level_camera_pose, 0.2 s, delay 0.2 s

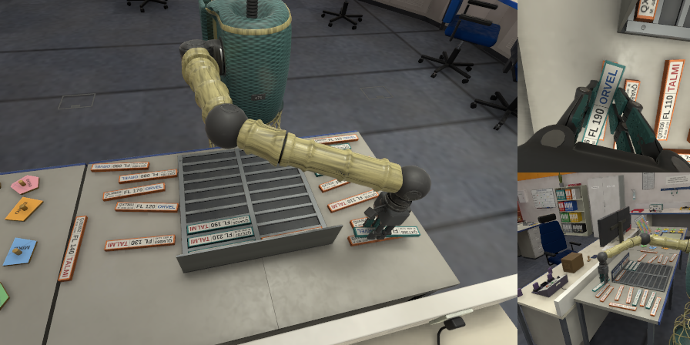R 399 736 398, 0 100 -2, -4 2 100, 29. Base. Camera 817, 4 77 64, 100 -5 0
R600684350500600498496502600029 B500500500

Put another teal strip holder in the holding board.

R573684365500600500486500599020
